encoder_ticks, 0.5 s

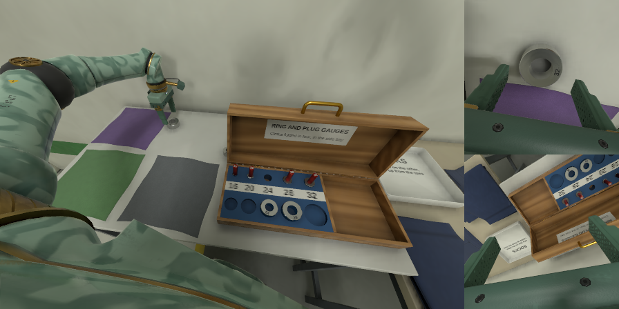R joints 169 42 -101 101 -93 144 -172, 296 -199 500, 12 1 -99, 0 100 1, 110. L joints 100 56 -107 60 -109 92 -100, 550 498 56, -1 0 -100, -97 -25 1, 78. Torso joints 312. Base. Head 23 52. Camera 146 29 481, 57 24 -78, 39 -92 0
3967,2524,897,3198,986,3686,92,110,3183,2683,825,2733,813,3095,912,78,312,0,0,2048,2308,2635

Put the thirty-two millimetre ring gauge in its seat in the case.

3967,2524,897,3198,986,3686,92,110,3158,2672,829,2722,814,3071,929,75,312,0,0,2048,2307,2637
